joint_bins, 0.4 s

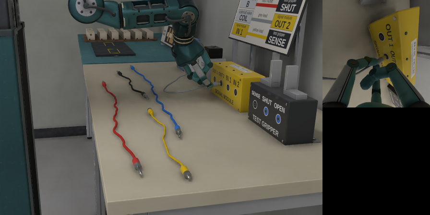R joints 4 -1 95 28 -90 35, 466 32 875, 59 0 -81, 56 -72 41, 11, tips 0 -5 147, -19 -11 99, -13 8 151. Torso joints 811. Base. Camera 65 -1067 1145, 21 93 -29, 98 -22 1

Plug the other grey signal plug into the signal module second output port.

128 132 123 128 132 125 0 128 128 128 128 128 128 128 128 128 128 128 128 128
